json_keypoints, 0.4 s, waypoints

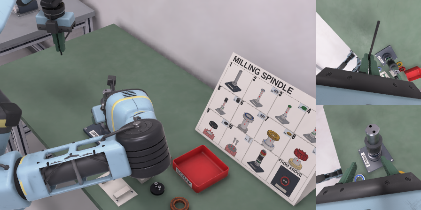R 498 -35 136, 17 62 -76, 97 -26 1, 71. L 496 215 272, 1 0 -100, 66 -75 1, 4. Base. Camera -9 -892 1006, 49 59 -64, 77 -64 1
{"right": {"points": [477.3, -109.8, 227.4, 454.0, -23.2, 135.6, 542.1, -46.8, 136.2]}, "left": {"points": [494.9, 215.7, 392.1, 503.6, 206.2, 272.2, 487.7, 224.5, 272.0]}, "base": [0.0, 0.0, 0.000]}

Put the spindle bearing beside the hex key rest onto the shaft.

{"right": {"points": [405.2, -132.5, 183.5, 382.0, -46.6, 91.0, 470.0, -70.3, 91.8]}, "left": {"points": [495.2, 216.4, 392.0, 502.5, 208.4, 272.1, 489.6, 223.7, 271.9]}, "base": [-0.6, -0.5, 0.000]}
